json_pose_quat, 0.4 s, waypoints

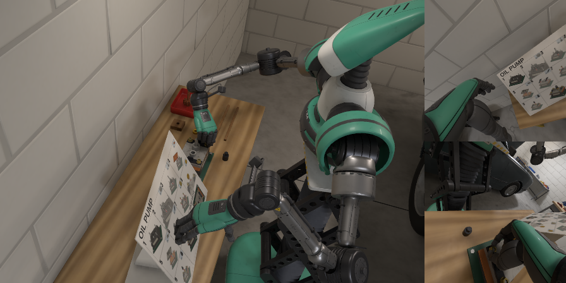R 403 -136 86, -1 0 -100, -53 85 0, 2, tips 16 35 123, 16 60 124, 7 44 67, -9 41 59, -21 40 53. L 371 464 343, 0 0 -100, -100 0 0, 96, tips 15 12 123, 21 -106 124, 4 -106 125, -13 -107 122, -28 -104 102. Base. Camera 390 1023 1132, 0 -74 -67, -99 -9 11
{"right": {"position": [0.403, -0.136, 0.086], "rotation": [0.003, 0.273, -0.962, -0.001], "gripper": 0.002, "thumb": [0.016, 0.035, 0.123], "index": [0.016, 0.060, 0.124], "middle": [0.007, 0.044, 0.067], "ring": [-0.009, 0.041, 0.059], "little": [-0.021, 0.040, 0.053]}, "left": {"position": [0.371, 0.464, 0.343], "rotation": [0.001, -0.707, 0.707, -0.001], "gripper": 0.096, "thumb": [0.015, 0.012, 0.123], "index": [0.021, -0.106, 0.124], "middle": [0.004, -0.106, 0.125], "ring": [-0.013, -0.107, 0.122], "little": [-0.028, -0.104, 0.102]}, "base": [0.000, 0.000, 0.000]}

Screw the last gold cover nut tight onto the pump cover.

{"right": {"position": [0.404, -0.135, 0.086], "rotation": [0.003, 0.265, -0.964, 0.000], "gripper": 0.003, "thumb": [0.017, 0.035, 0.124], "middle": [0.007, 0.044, 0.068], "ring": [-0.009, 0.041, 0.060], "little": [-0.020, 0.040, 0.054]}, "left": {"position": [0.373, 0.466, 0.342], "rotation": [0.001, -0.707, 0.707, 0.000]}}
